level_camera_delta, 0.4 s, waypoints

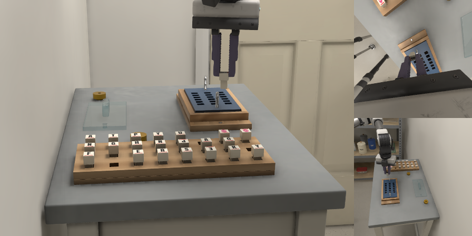R 84 206 945, -1 100 0, -99 -1 16, 15. Base. Camera 1168, 0 30 95, 100 0 0

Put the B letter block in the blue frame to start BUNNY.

R511517539501469500485 B500500500
